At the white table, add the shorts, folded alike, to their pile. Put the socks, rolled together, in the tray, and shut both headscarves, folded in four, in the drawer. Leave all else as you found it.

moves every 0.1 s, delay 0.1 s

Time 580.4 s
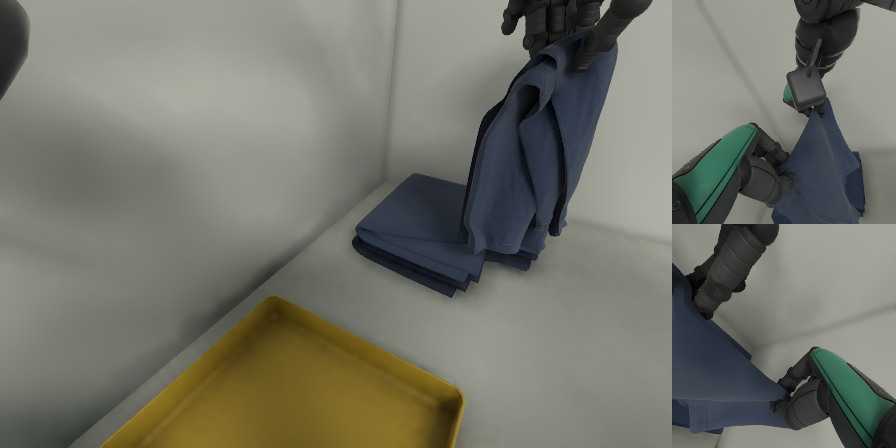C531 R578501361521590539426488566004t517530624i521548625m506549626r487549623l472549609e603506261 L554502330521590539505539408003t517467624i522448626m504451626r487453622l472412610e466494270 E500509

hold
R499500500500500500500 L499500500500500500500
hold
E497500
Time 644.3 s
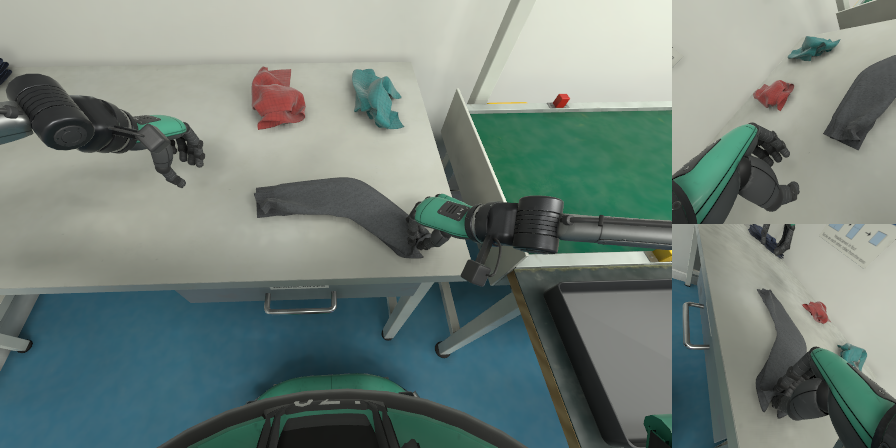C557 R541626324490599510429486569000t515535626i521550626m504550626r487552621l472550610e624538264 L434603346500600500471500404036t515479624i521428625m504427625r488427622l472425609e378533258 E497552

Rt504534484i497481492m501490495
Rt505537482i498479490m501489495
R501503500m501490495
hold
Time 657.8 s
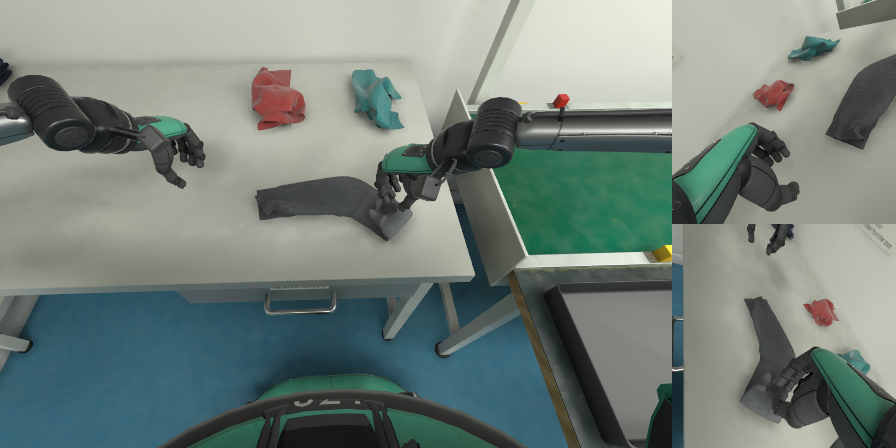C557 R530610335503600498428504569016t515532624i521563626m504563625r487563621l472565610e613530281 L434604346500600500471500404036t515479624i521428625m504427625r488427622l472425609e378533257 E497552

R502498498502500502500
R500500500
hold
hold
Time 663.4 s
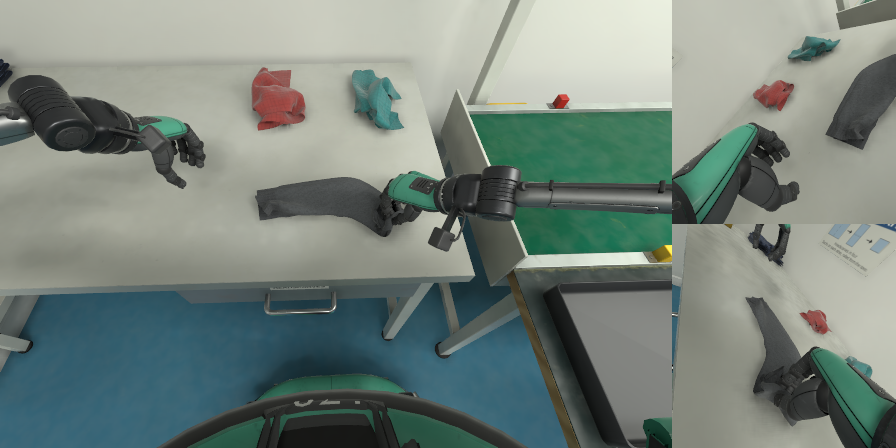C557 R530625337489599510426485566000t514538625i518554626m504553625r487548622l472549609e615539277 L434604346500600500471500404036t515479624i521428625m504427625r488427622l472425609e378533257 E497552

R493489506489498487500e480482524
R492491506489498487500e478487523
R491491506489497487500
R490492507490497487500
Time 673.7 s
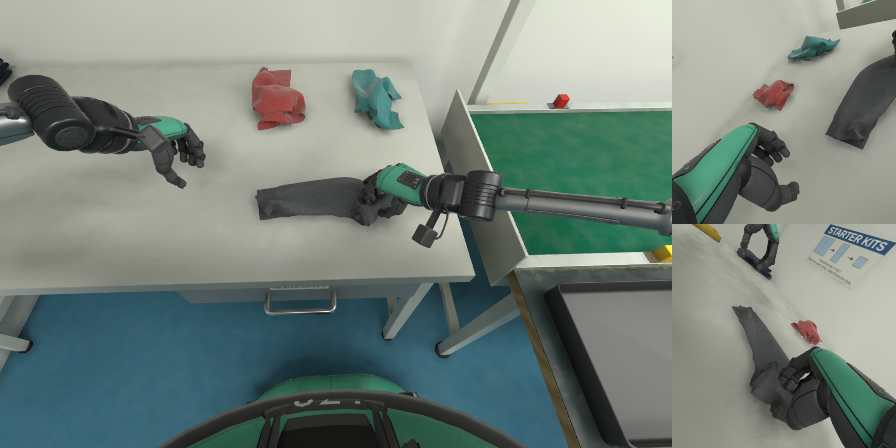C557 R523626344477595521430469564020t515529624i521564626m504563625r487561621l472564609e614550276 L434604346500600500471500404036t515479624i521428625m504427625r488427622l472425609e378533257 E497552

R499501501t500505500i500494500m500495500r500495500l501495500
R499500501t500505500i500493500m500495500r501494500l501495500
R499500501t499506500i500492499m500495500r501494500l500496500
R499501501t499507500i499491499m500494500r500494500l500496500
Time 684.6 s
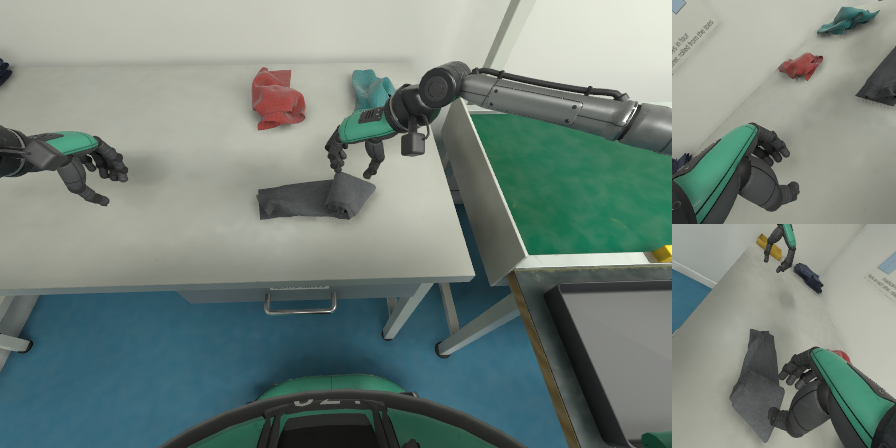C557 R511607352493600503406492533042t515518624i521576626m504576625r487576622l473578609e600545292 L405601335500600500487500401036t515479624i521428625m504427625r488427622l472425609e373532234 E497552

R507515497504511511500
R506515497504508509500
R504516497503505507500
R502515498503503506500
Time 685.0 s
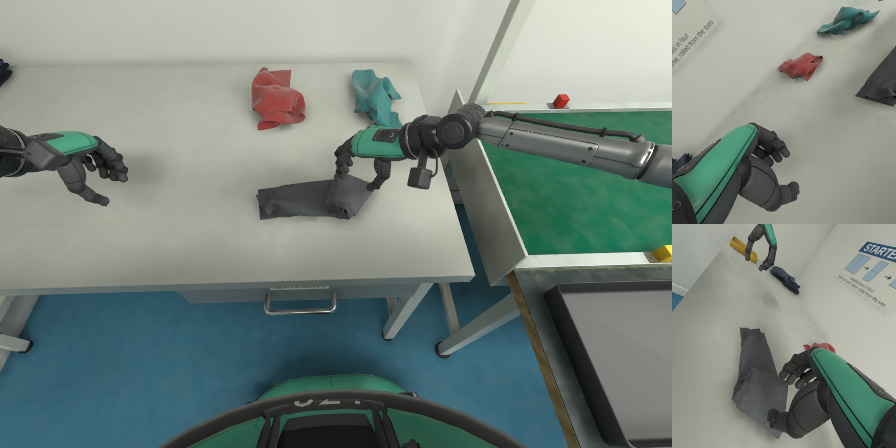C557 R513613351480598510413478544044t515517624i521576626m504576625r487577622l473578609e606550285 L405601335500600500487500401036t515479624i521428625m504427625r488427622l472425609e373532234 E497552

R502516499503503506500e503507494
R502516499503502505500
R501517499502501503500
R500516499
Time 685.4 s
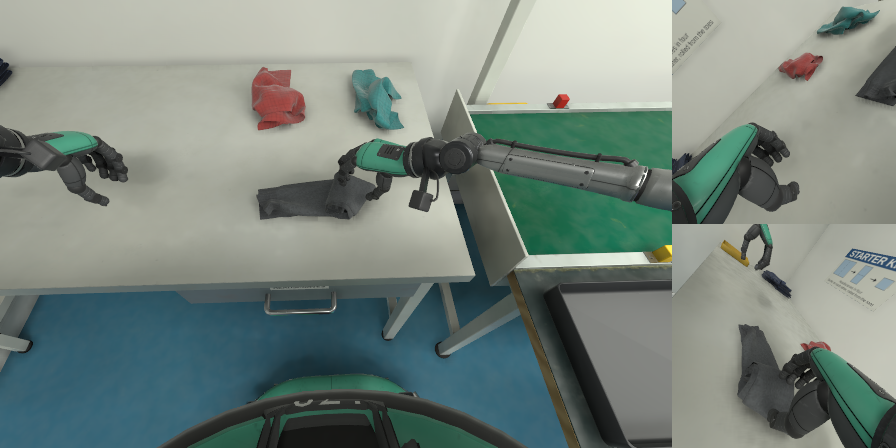C557 R514620351474595515417470546044t515517624i521576626m504576625r487577622l473578609e607553282 L405601335500600500487500401036t515479624i521428625m504427625r488427622l472425609e373532234 E497552

R500516500
R500512500
R500510500
hold
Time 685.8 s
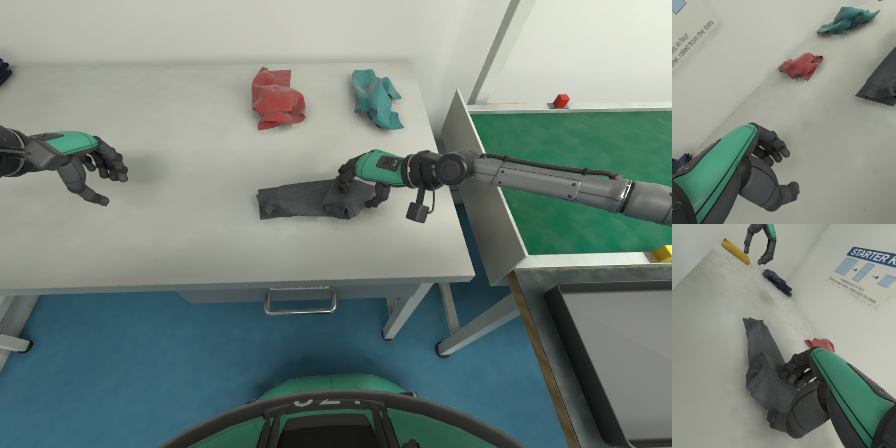C557 R514625351473595515417469546044t515517624i521577626m504576625r487577622l473578609e606556282 L405601335500600500487500401036t515479624i521428625m504427625r488427622l472425609e373532234 E497552

hold
hold
hold
Rt500504501i500494500m500495500r500494500l500494500
R499503500
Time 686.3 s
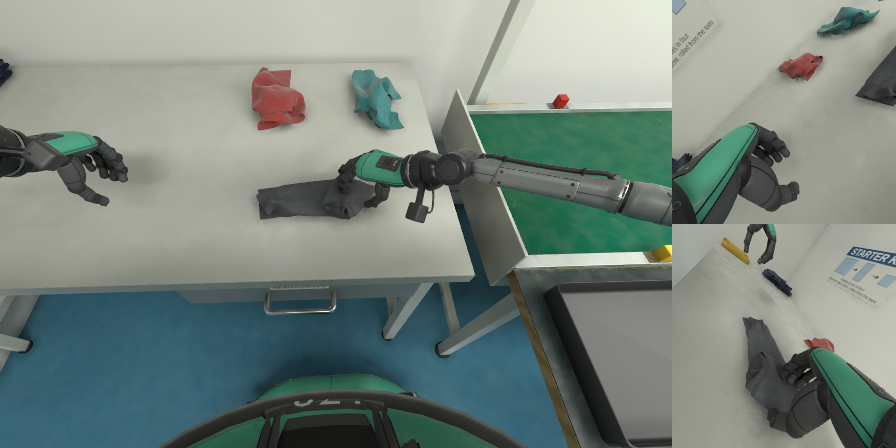C557 R514625351473595515417469546043t516518624i521576626m504576625r487576622l473578609e606556282 L405601335500600500487500401036t515479624i521428625m504427625r488427622l472425609e373532234 E497552

R498503500i500494500m500495500r500494500l500494500
R497503501t499504500i500494500m500495500r500494500l500495500
R497503501t499504500i500493500m500495500r500494500l500495500
Rt500504500i500493500m500495500r500494500l500495500
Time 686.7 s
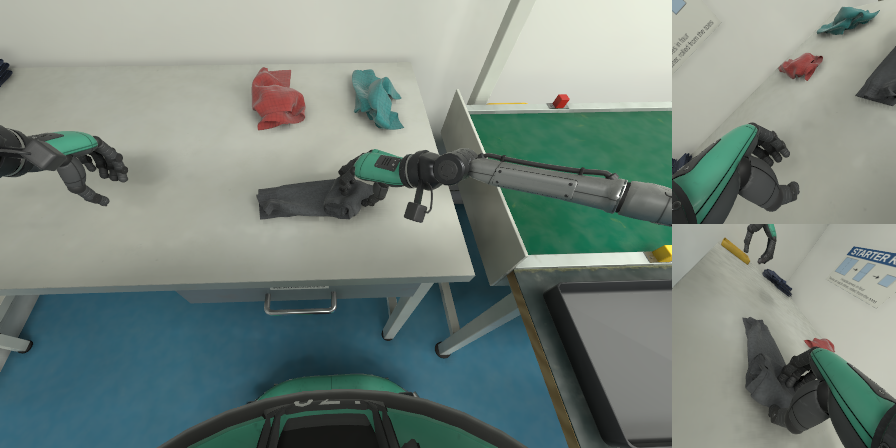C557 R513626351473595515417469546031t515523624i521569626m504569625r487568622l472570609e605557283 L405601335500600500487500401036t515479624i521428625m504427625r488427622l472425609e373532234 E497552

R498502500t500504500i500493499m500495500r500494500l500495500
R498501500t500505500i500492499m500495500r500494500l500495500
R498501500t500505500i500492499m500495500r500494500l500495500
R499501501t500505500m500495500r500494500l500495500
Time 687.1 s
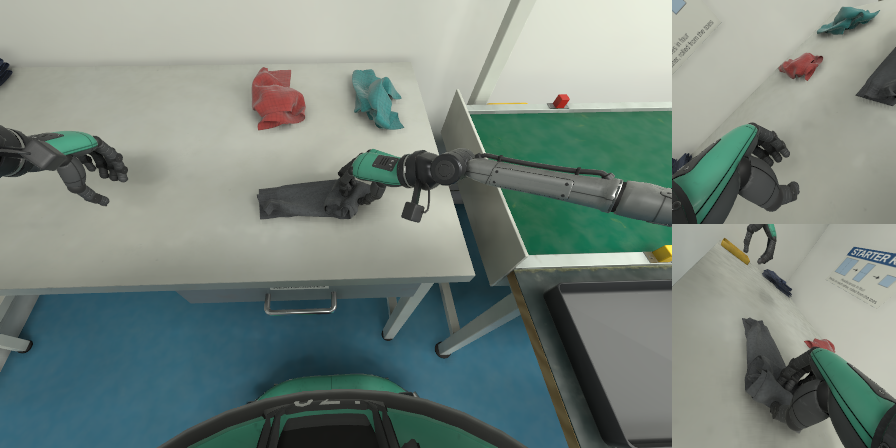C557 R512626351473595515417469546020t515528625i521563626m504563625r487560622l472564609e605557283 L405601335500600500487500401036t515479624i521428625m504427625r488427622l472425609e373532234 E497552

R499501501t500506500i500493500m500495500r500494500l500495500
R499501500t500506500i500493500m500494500r500494499l500495500
R498501500t500507499i500492499m500494499r500494499l500495500
R498502500t500508499m500494499r500494500l500495500
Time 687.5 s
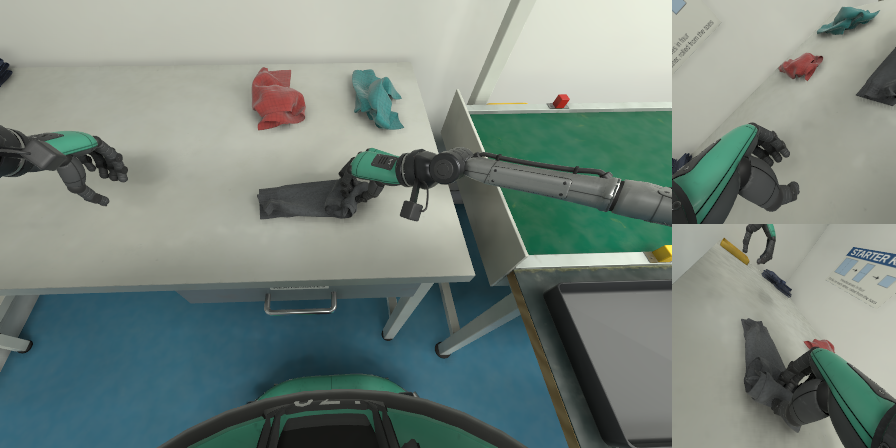C557 R512625352473595516417469546012t515532625i522559627m504558626r487553622l472558609e604557283 L405601335500600500487500401036t515479624i521428625m504427625r488427622l472425609e373532234 E497552

R498502500t501508499i499496498m500494499r500495500l500495500
R499502500t501503499i499497499l501495500
R499502500m500494500l501495500
Rm500494499
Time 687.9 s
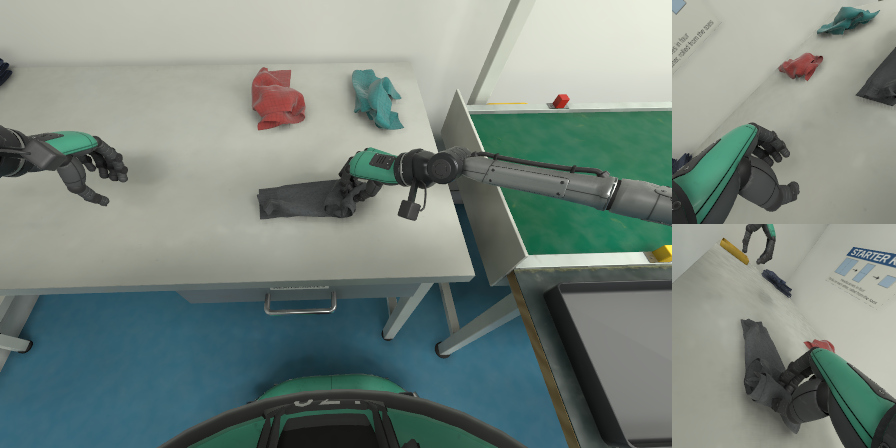C557 R511625352473595516417469546009t515532626i521557626m504554626r487548622l472552609e604557284 L405601335500600500487500401036t515479624i521428625m504427625r488427622l472425609e373532234 E497552

Rm500493499
Rt501512497i500494498m500497498
Rt502525492i499488495m501494496
Rt504535485i499482492m501491494
Rt505536483i499481491
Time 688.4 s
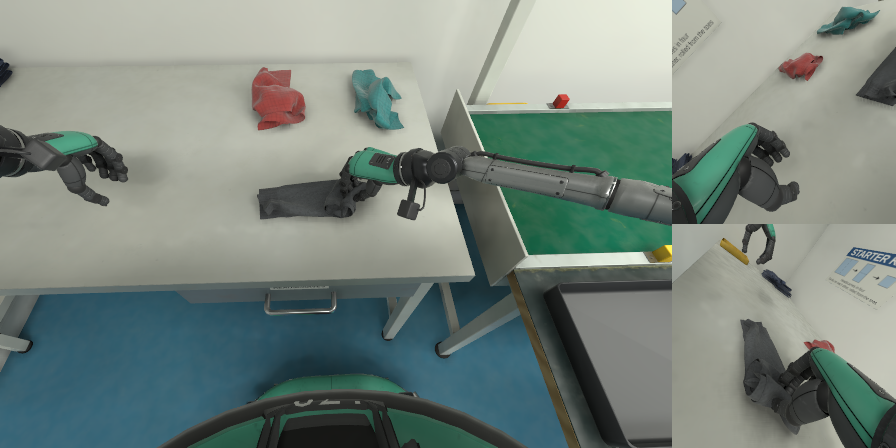C557 R511625352473595516417469546006t515533625i521555626m504552626r487547622l473549609e604557284 L405601335500600500487500401036t515479624i521428625m504427625r488427622l472425609e373532234 E497552

Rt504535484i498481492
hold
Rm502489494
Rt505535484i502480491m502488494
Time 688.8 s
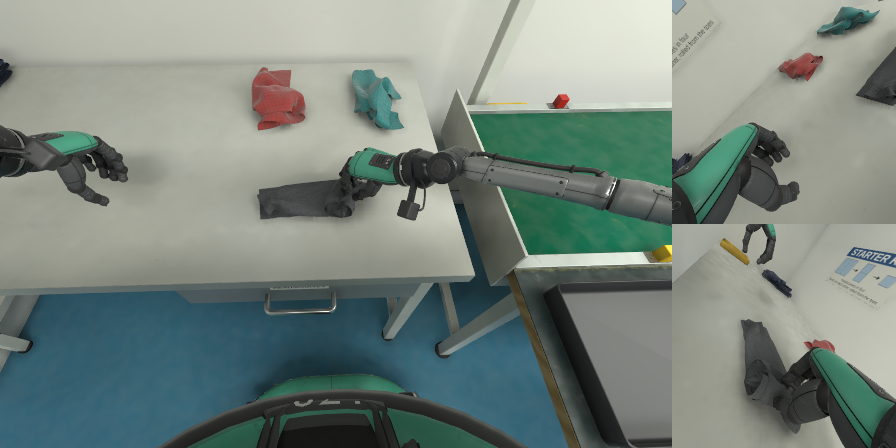C557 R511625352473595515417469546004t514535625i518555626m503553626r487548622l473549609e603557284 L405601335500600500487500401036t515479624i521428625m504427625r488427622l472425609e373532234 E497552

hold
R499500500499499498500
R498498500497498496500
R495494501496497492500
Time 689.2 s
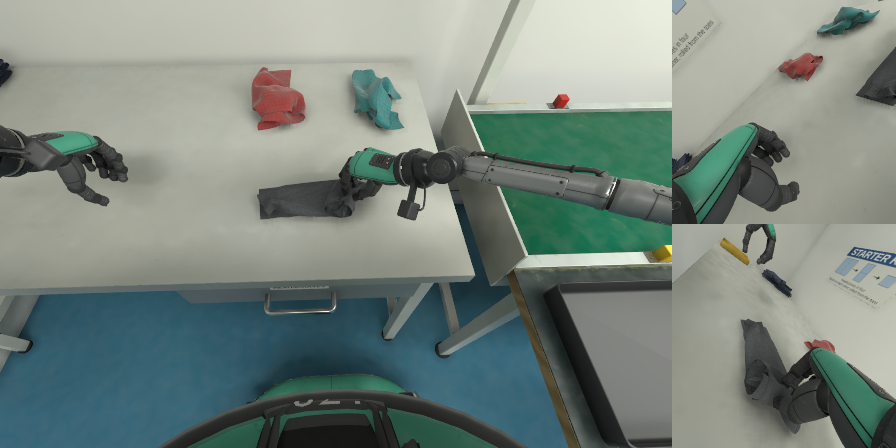C557 R511625352473595515417469546004t514535625i516555626m505553626r487548622l473549609e603557284 L405601335500600500487500401036t515479624i521428625m504427625r488427622l472425609e373532234 E497552

R493490502494496489500
R492487502494495487500e485482520
R492486502494494486500
R491487502494493486500
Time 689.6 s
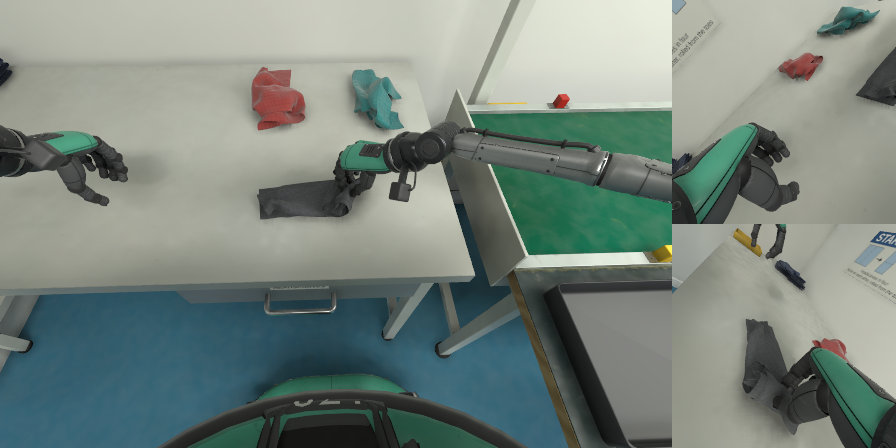C557 R509622352486599507411484543003t514535625i516555625m505553626r487548622l473549609e599552290 L405601334500600500487500401036t515479624i521428625m504427625r488427622l472425609e373532234 E497552

R489489501495493486500
R488490501496492487500
R487490501496491487500i503481492
R486491501496491487500
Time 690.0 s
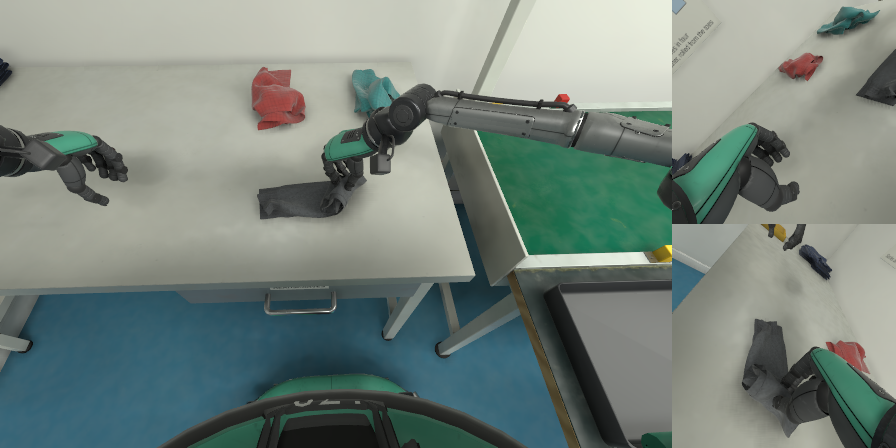C557 R506618352504600500406504534003t515535625i516555625m505552626r487548622l473549609e591547297 L405601334500600500487500401036t515479624i521428625m504427625r488427622l472425609e373532234 E497552

R486492500496491487500
R487492500497491487500t502535483
R488493500497491487500
R487496499498491487500
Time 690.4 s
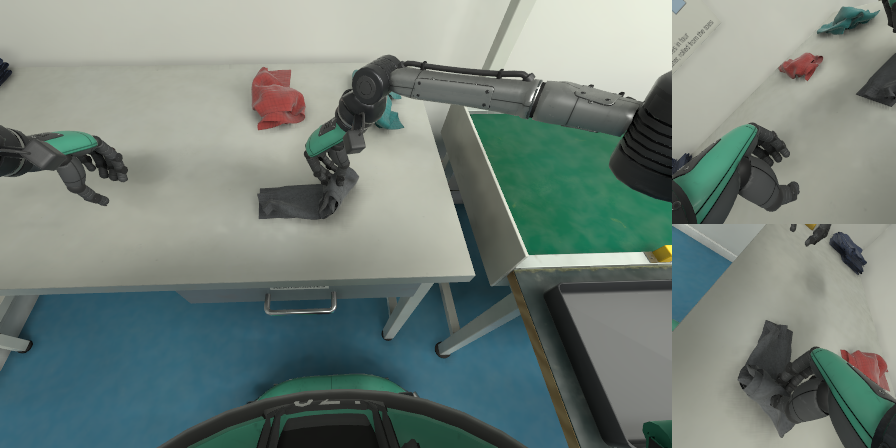C557 R501615353522597496405523521003t518535625i524554626m505552626r487548622l473549609e579544303 L405601334500600500487500401036t515479624i521428625m504427625r488427622l472425609e373532234 E497552

R486499498499490487500
R486500498500490487500
R487501499500490488500
R487501499500489488500
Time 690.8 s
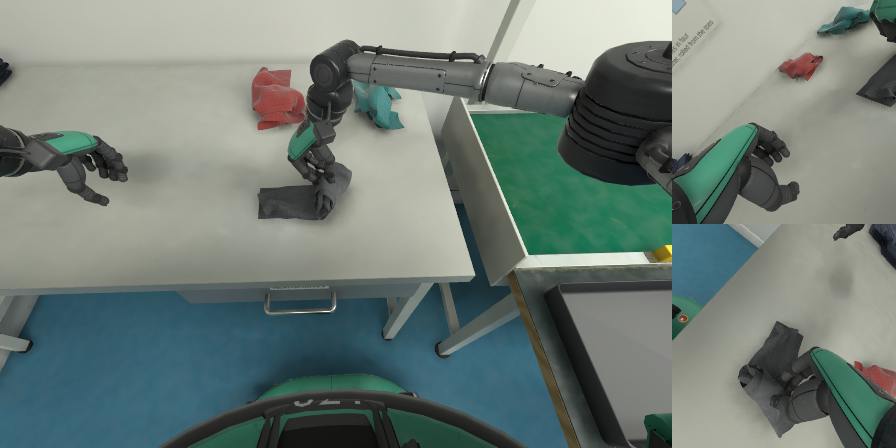C557 R496614352540592498409540508003t518535625i524554626m505552626r487548622l473549609e565541306 L405601334500600500487500401036t515479624i521428625m504427625r488427622l472425609e373532234 E497552

R487501498499489488500
R486503498500490487500
R486506498501490487500
R486509498502489488500
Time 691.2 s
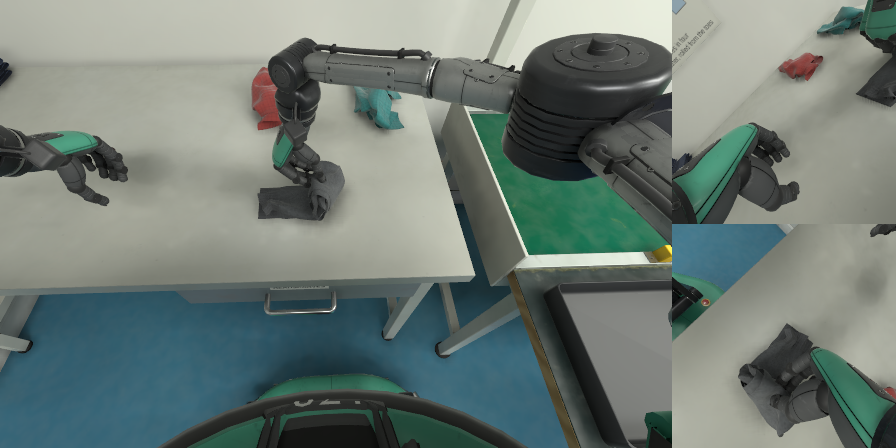C557 R492614352554584504416555495003t519535625i524554626m505551626r487548622l473549609e551541307 L405601334500600500487500401036t515479624i521428625m504427625r488427622l472425609e373532234 E497552

R486510498502489489500e462511491
R488510499502491490500e466514488
R490509498501493492500e471512489
R494505499501495495500e482506492
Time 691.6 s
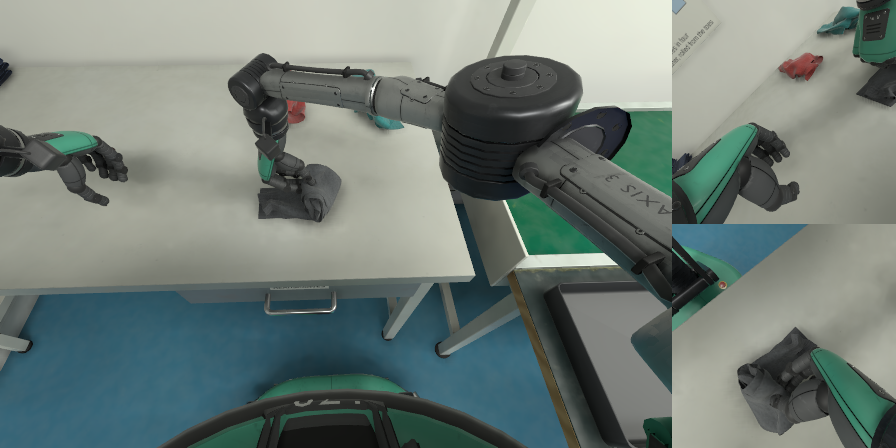C557 R487618352566574514427567486002t519535625i524553626m505551625r487548622l473549609e536545303 L405601335500600500487500401036t515479624i521428625m504427625r488427622l472425609e373532234 E497552

Re492503497
hold
hold
hold
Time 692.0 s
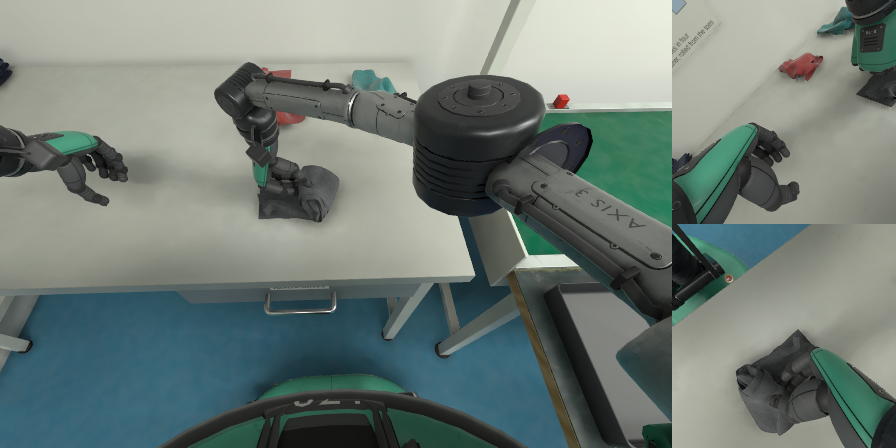C557 R485619352568571517431571483002t519535625i524553626m505551625r487548622l473549609e531546301 L405601335500600500487500401036t515479624i521428625m504427625r488427622l472425609e373532234 E497552

R500500500
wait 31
R499500500
R497501499500499499500
R494503499
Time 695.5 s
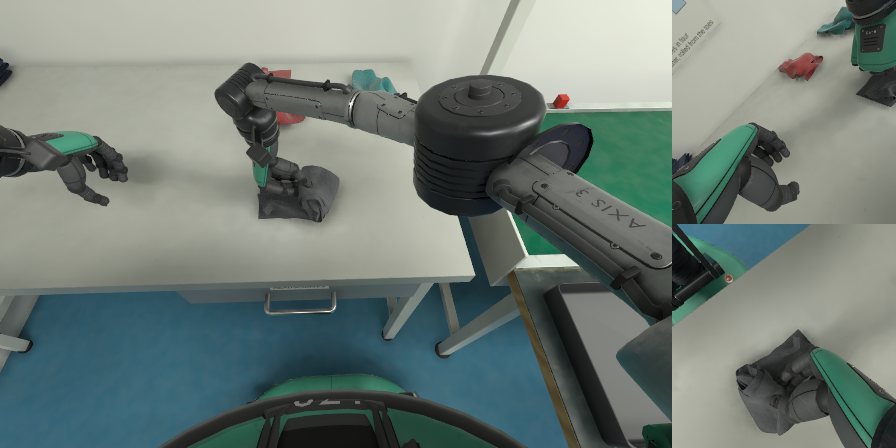C557 R485619352568571517431570483002t519535625i524553626m505551625r487548622l473549609e531546301 L405601335500600500487500401036t515479624i521428625m504427625r488427622l472425609e373532234 E497552

R493504498500498500500e491507495
R493504499500498500500
R493504499500498500500
R494503499
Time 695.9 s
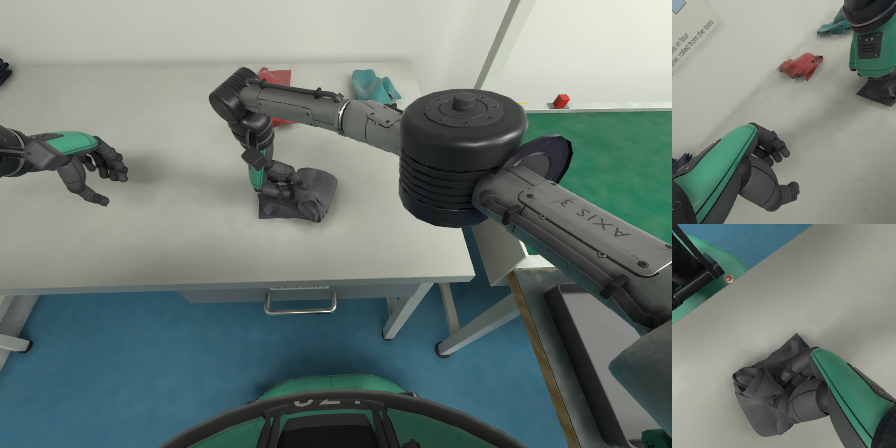C557 R483621351568571518432571482002t519535625i524553626m505551625r487548622l473549609e527548299 L405601334500600500487500401036t515479624i521428625m504427625r488427622l472425609e373532234 E497552

R495502499500499500500
hold
hold
hold
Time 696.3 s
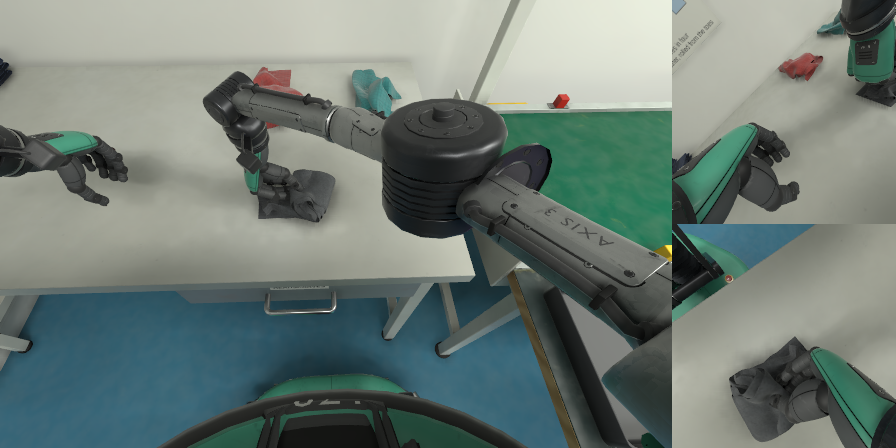C557 R481622351568571519432571481002t519535625i524553626m505551625r487548622l473549609e524549297 L405601335500600500487500401036t515479624i521428625m504427625r488427622l472425609e373532234 E497552

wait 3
Rt499529488i496487494m500494497r500503500l499503501
Rt497511496i496500498m499505499r500507500l498511501
Rt496494499i497511500m499514500r499517501l499517500
Rt496490500i498513500m500511500r500514500l501516499
Rt497488500i499512500m500513500r501509499l501510499
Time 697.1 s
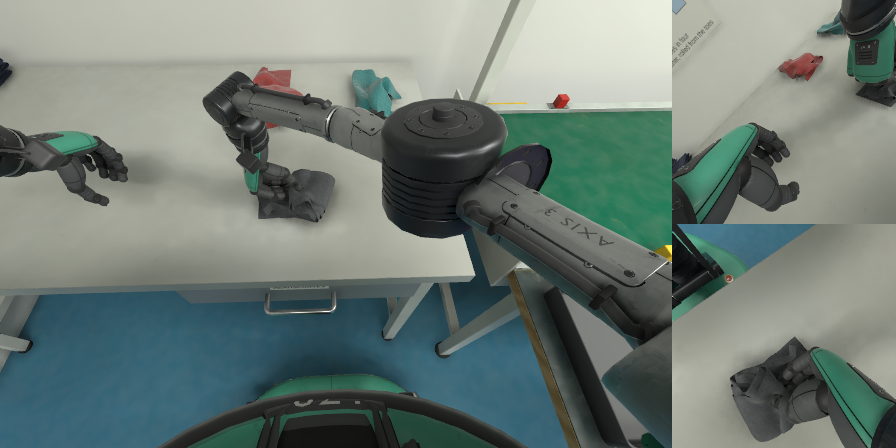C557 R481622351568571519432571481007t517536624i521558625m504557625r487555622l471559610e524549297 L405601334500600500487500401036t515479624i521428625m504427625r488427622l472425609e373532234 E497552

Rt499493500i500506500m500506500r501506500l501506500
Rt500499500i500501500m500503500
Rr500503500
R499499500
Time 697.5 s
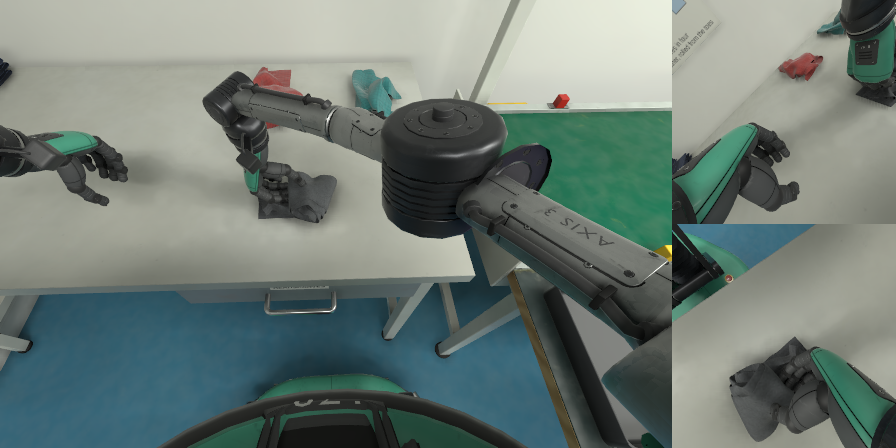C557 R481622351568571519432571481028t515525624i521569626m504568625r488567622l473570609e524549297 L405601334500600500487500401036t515479624i521428625m504427625r488427622l472425609e373532234 E497552

Ri500499500
hold
R500499500
R499499500
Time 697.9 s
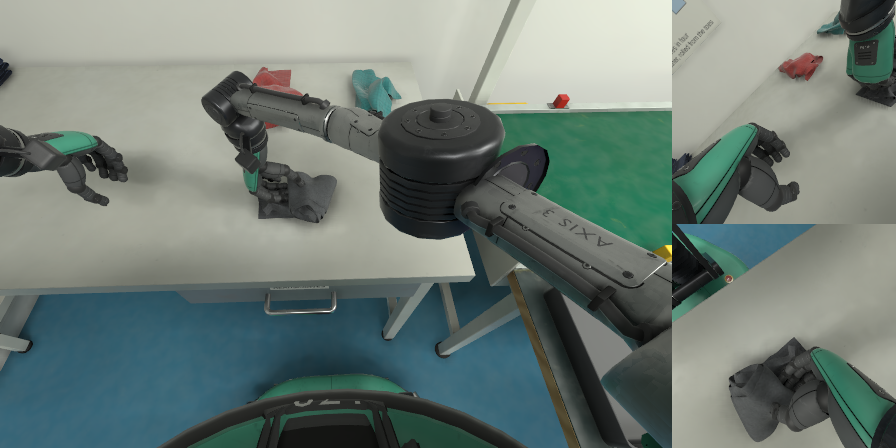C557 R480622351568571519432571480026t515526625i521567626m504568625r488568621l473570609e523549297 L405601334500600500487500401036t515479624i521428625m504427625r488427622l472425609e373532234 E497552

hold
hold
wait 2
R501499500 B500501500
R503499500 B500502500
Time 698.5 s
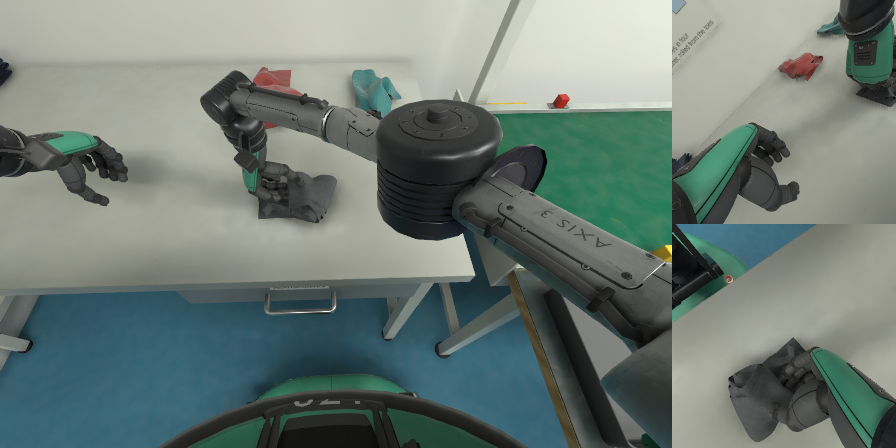C557 R480621351568571519432571481026t515526625i521567626m504568625r488568621l473570609e523549297 L405601334500600500487500401036t515479624i521428625m504427625r488427622l472425609e373532234 E497552

R504499500 B500504500
R505500500 B500505500
R505500500 B500506500
R507500500 B500507500
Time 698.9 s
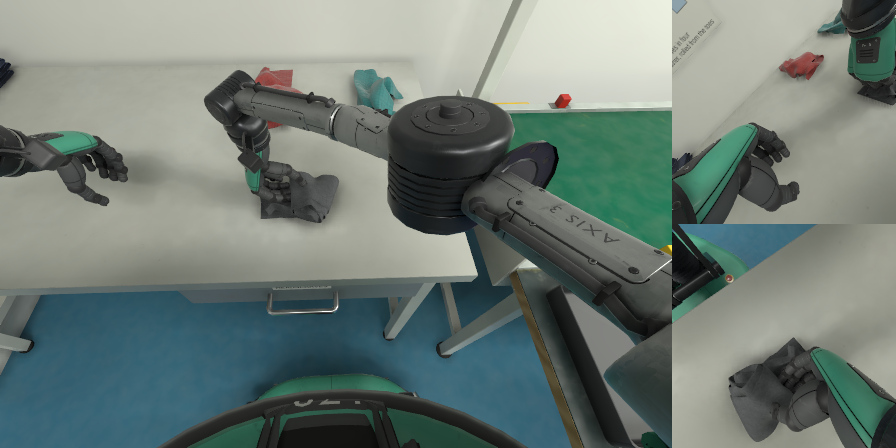C557 R482621351568571519432571481026t515526625i521567626m504568625r488568621l473570609e525549298 L405601334500600500487500401036t515479624i521428625m504427625r488427622l472425609e373532234 E497552

R509500501 B500508500
R510500501 B500510500
R511499501 B500511500
R512499500 B499512500
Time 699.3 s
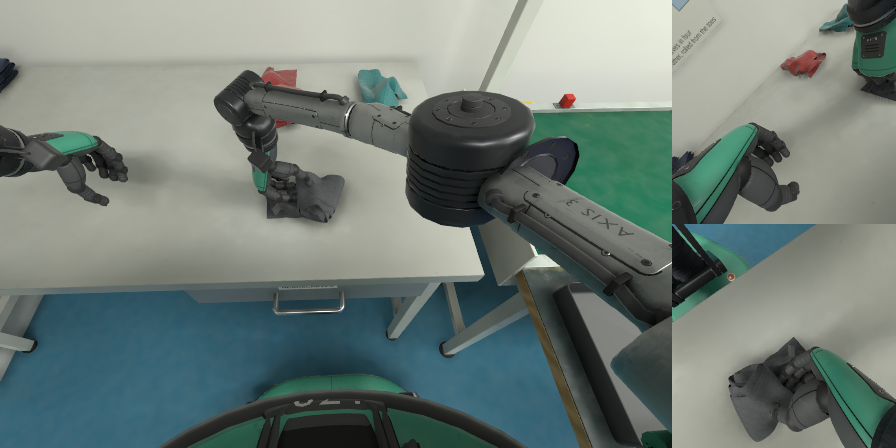C557 R485621351568571519432571481026t515526625i521567626m504568625r488568621l473570609e530549300 L405601334500600500487500401036t515479624i521428625m504427625r488427622l472425609e373532234 E497552

R513500501 B499512500
R514500500 B500513500
R515500501 B500515500
R515500501 B500516500
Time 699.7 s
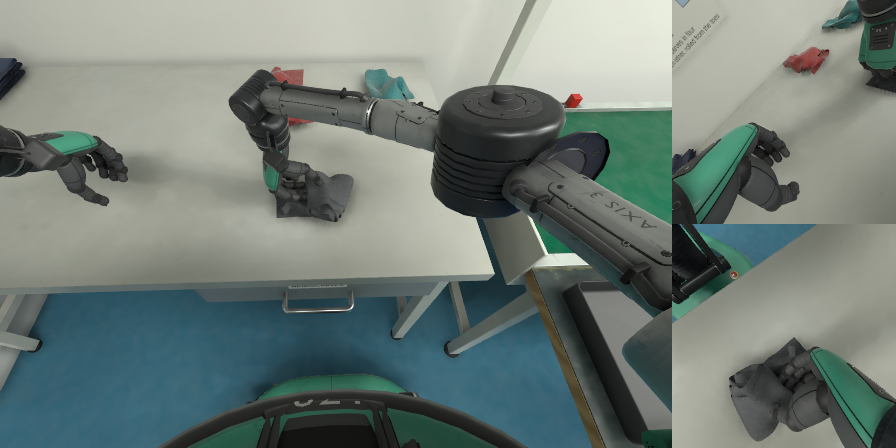C557 R490621352568571520432571481026t515526625i521567626m504568625r488568621l473570609e537549303 L405601335500600500487500401036t515479624i521428625m504427625r488427622l472425609e374532234 E497552

R516500501 B499516500
R516499500 B500516500
R518500501 B500517500
R518500501 B500518500
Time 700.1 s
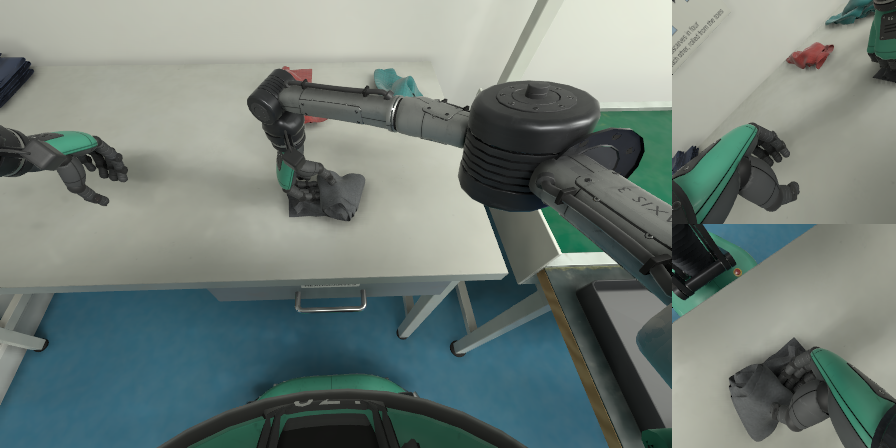C557 R497621352568571520432571481026t515526625i521567626m504568625r488568621l473570609e545549304 L405601335500600500487500401036t515479624i521428625m504427625r488427622l472425609e374532234 E497552

R518500502 B499518500
R518500501e518496503 B499518500
R518499501 B500519500
R519500501 B500519500
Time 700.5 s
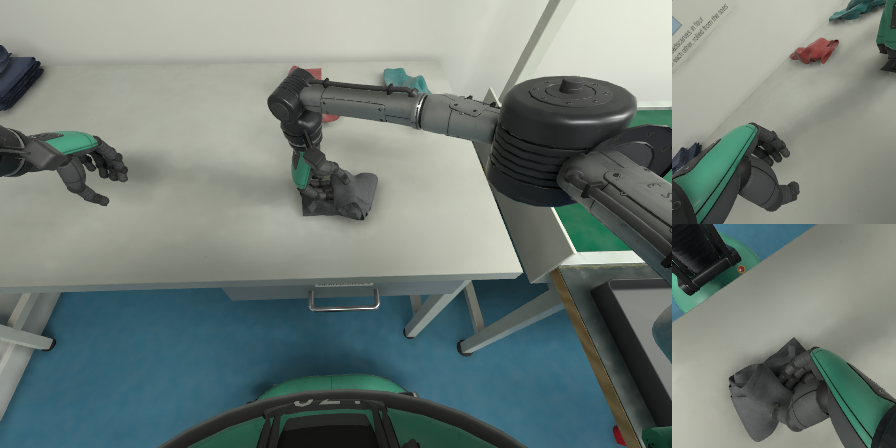C557 R504621353568571520432571481026t515526625i521567626m504568625r488568621l473570609e553548305 L405601334500600500487500401036t515479624i521428625m504427625r488427622l472425609e374532234 E497552

R519500502 B500519500
R518500501 B499518500
R518499501 B500518500
R518499501 B500518500
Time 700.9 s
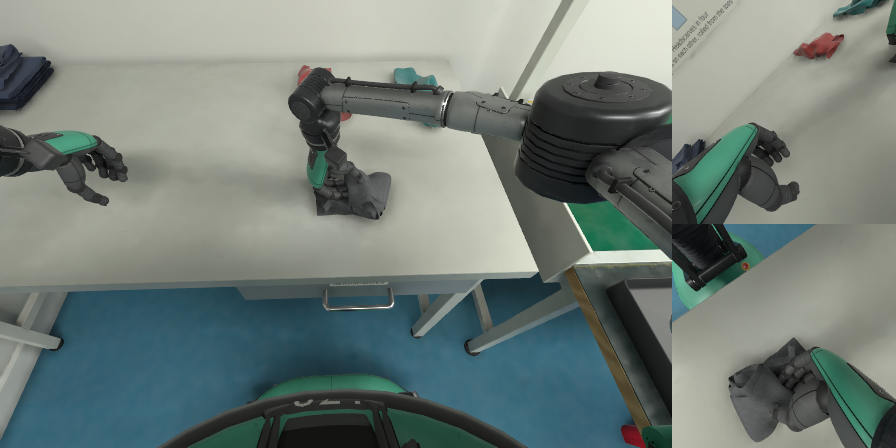C557 R511621353568571520432571481026t515526625i521567626m504568625r488568621l473570609e560548305 L405601334500600500487500401036t515479624i521428625m504427625r488427622l472425609e374532234 E497552

R518500501 B500518500
R517500501 B499517500
R516500501 B499516500
R516499501 B500516500
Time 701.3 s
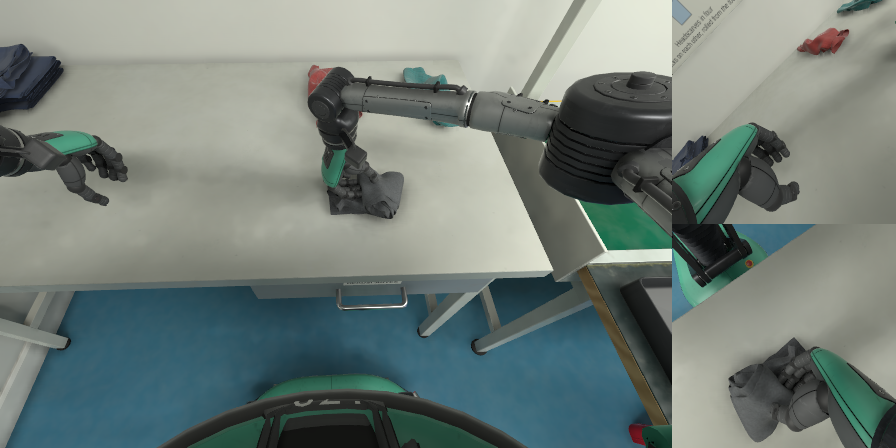C557 R518621353568571520432571481026t515526625i521567626m504568625r488568621l473570609e566547305 L405601334500600500487500401036t515479624i521428625m504427625r488427622l472425609e374532234 E497552

R516500501 B500515500
R514500501 B500514500
R513500501 B499513500
R513499501 B500513500
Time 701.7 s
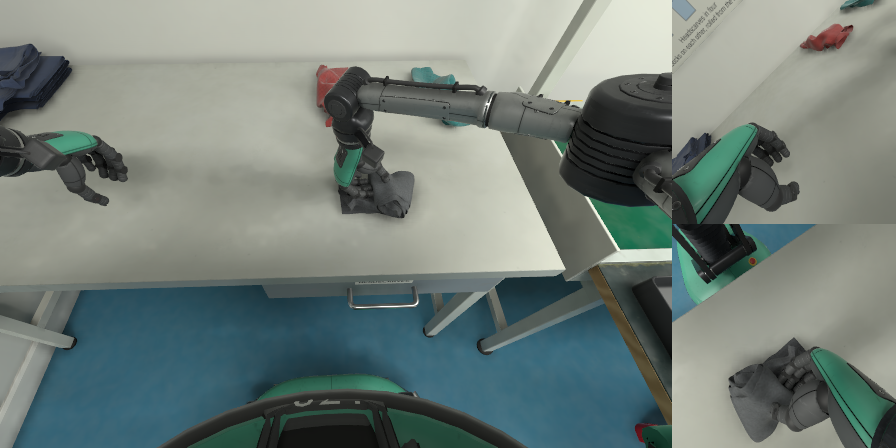C557 R524621354568571520432571481026t515526625i521567626m504568625r488568621l473570609e571547304 L405601334500600500487500401036t515479624i521428625m504427625r488427622l472425609e374532234 E497552

R512499500e509496499 B500512500
R510500501e508496499 B500510500
R509500501e507497499 B500509500
R508500500 B500508500
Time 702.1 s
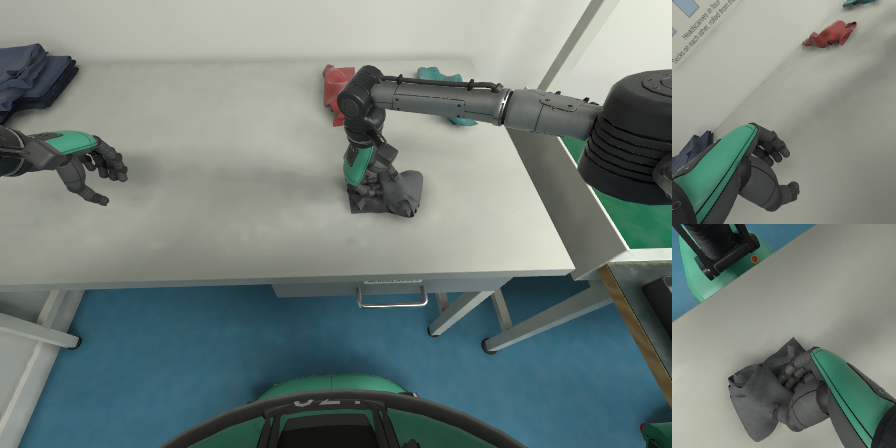C557 R529621354568571520432571481026t515526625i521567626m504568625r488568621l473570609e574546304 L405601334500600500487500401036t515479624i521428625m504427625r488427622l472425609e374532234 E497552

R508499500 B500507500
R506500500 B499506500
R504500500 B500504500
R503500500 B500503500
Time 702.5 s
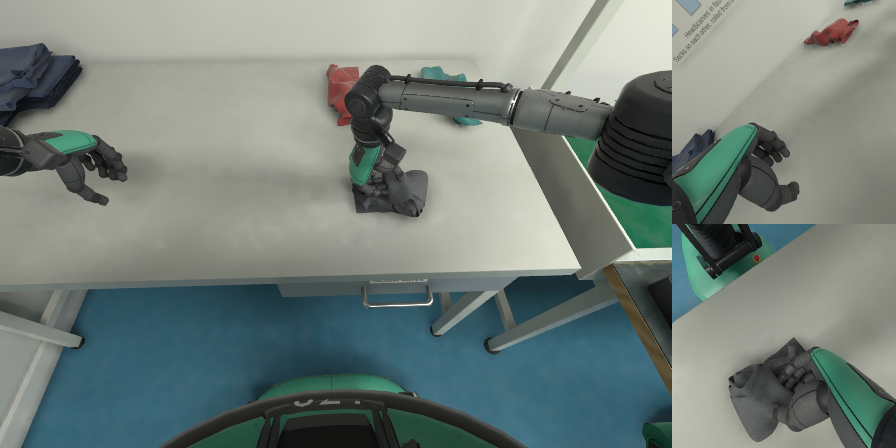C557 R531621354568571520432571481026t515526625i521567626m504568625r488568621l473570609e576546303 L405601334500600500487500401036t515479624i521428625m504427625r488427622l472425609e373532234 E497552

hold
hold
hold
hold
hold
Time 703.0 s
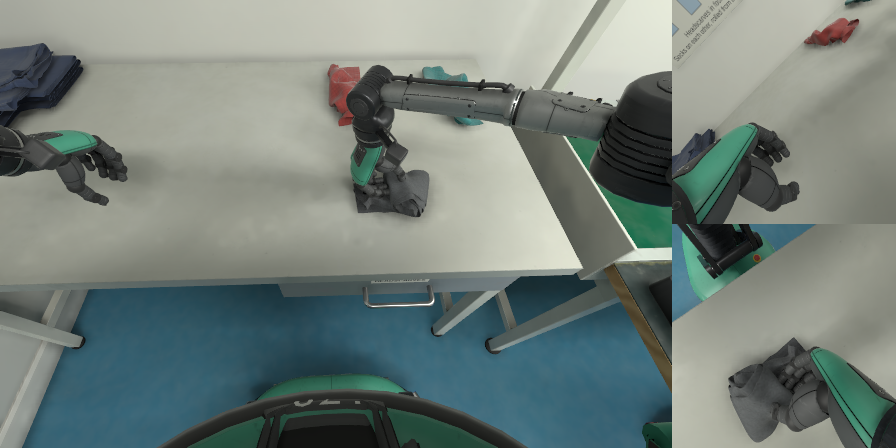C557 R532621355568571520432571481026t515526625i521567626m504568625r488568621l473570609e576546303 L405601334500600500487500401036t515479624i521428625m504427625r488427622l472425609e373532234 E497552

hold
R495499500
R490499499
R484498498500500501500
R482495498499501502500
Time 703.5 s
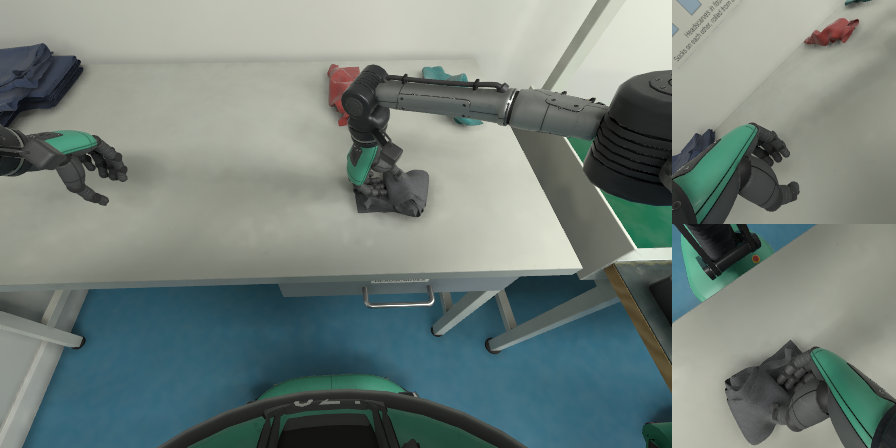C557 R529621354568571519432571481026t515526625i521567626m504568625r488568621l473570609e575546304 L405601334500600500487500401036t515479624i521428625m504427625r488427622l472425609e373532234 E497552

R484487499498502507500
R490480499497504512500
R500478501497505515500
R507481501497505516500
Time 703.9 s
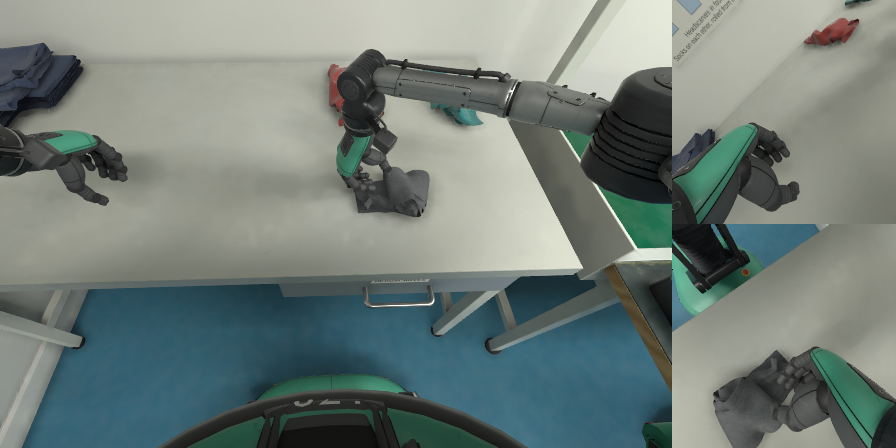C557 R524616354560579515424562481026t515526625i521567626m504568625r488568621l473570609e575545304 L405601334500600500487500401036t515479624i521428625m504427625r488427622l472425609e373532234 E497552

R513485502497505517500
R517488502497505517500
R520489502497505517500
R521489502497505517500
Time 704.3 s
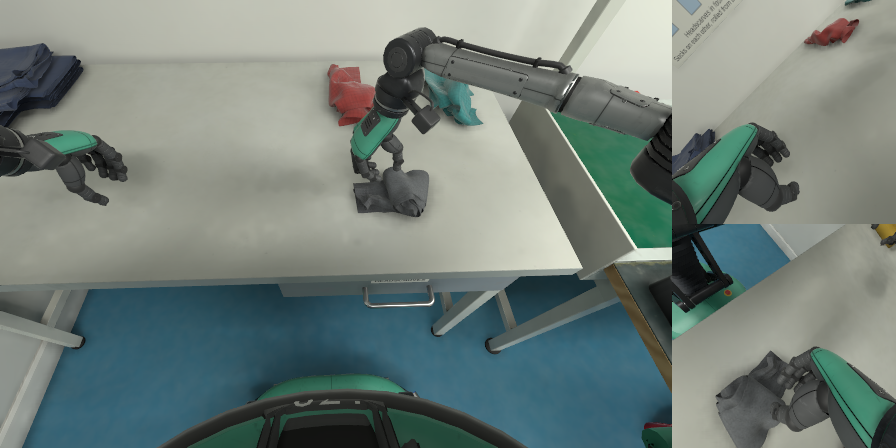C557 R528610354541591508410542485026t515526625i521567626m504568625r488568621l473570609e586546300 L405601334500600500487500401036t515479624i521428625m504427625r488427622l472425609e373532234 E497552

R521489503497505518500e527501484
R521489503497505518500
R521489502497505517500
R520491502497505516500
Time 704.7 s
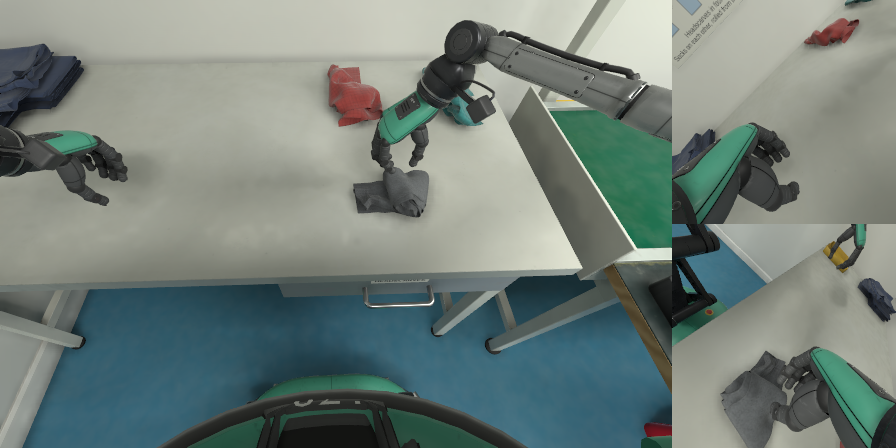C557 R536606355518598503402518490026t515526625i521567626m504568625r488568621l473570609e597546293 L405601334500600500487500401036t515479624i521428625m504427625r488427622l472425609e373532234 E497552

R517492502498504514500
R513494501498503510500
R507497500499501505500
R502499500
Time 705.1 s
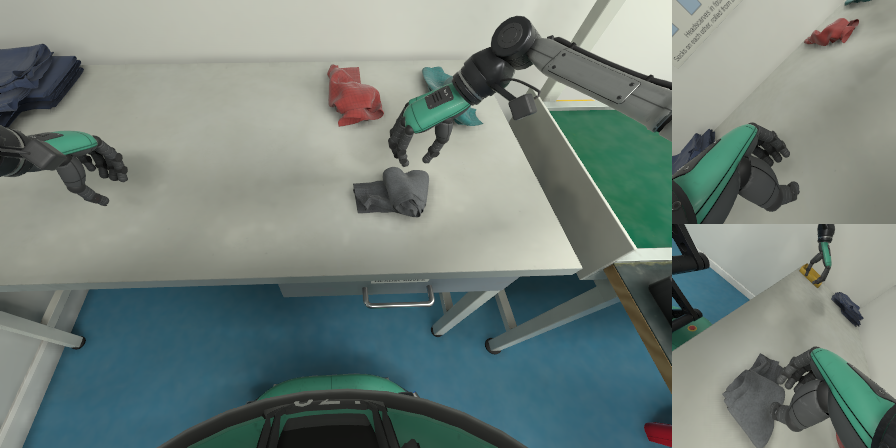C557 R541603355501600500400501495026t515526625i521567626m504568625r488568621l473570609e603548288 L405601334500600500487500401036t515479624i521428625m504427625r488427622l472425609e373532234 E497552

hold
R499499500500500500500
hold
R501501500500501502500t500495500i500505500m500505500r500505500l500505500
R503504500500503504500t500489500i500511500m500510500r500511500l500511500
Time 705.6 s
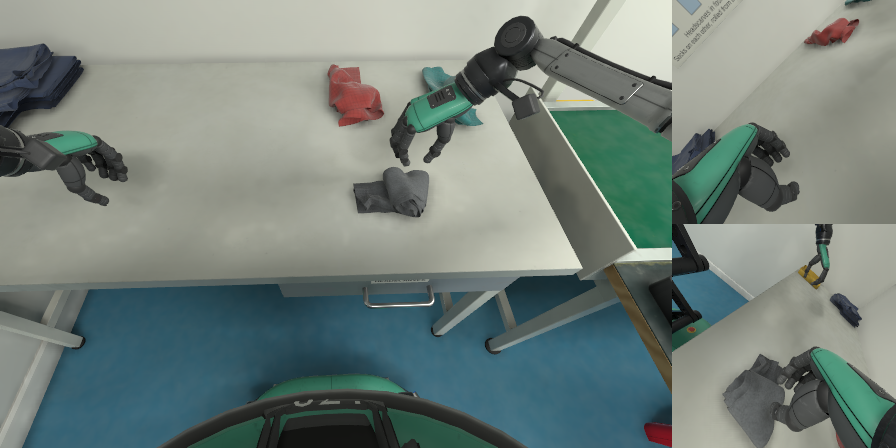C557 R541603356500600500400500495026t515526625i521567626m504568625r488568621l473570609e604548287 L405601334500600500487500401036t515479624i521428625m504427625r488427622l472425609e373532234 E497552

R506508500500505506500t500489500i500511500m500511500r500511500
R509512499500506509500l500507500
R510515499500507511500
R511516500500508512500
